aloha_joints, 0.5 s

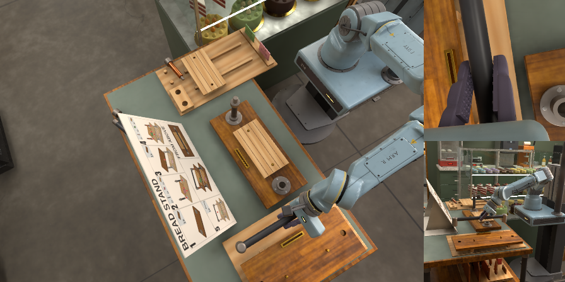R joints -72 64 -62 79 -121 -32 19, 645 407 111, 68 0 -73, 0 -100 0, 20. Torso joints 522. Base. Camera 799 329 853, -11 -30 -95, -87 49 -5
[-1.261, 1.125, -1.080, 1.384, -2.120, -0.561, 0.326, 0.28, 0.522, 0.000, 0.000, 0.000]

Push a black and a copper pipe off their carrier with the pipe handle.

[-1.236, 0.967, -1.180, 1.320, -2.166, -0.769, 0.360, 0.00, 0.522, 0.000, 0.000, 0.000]
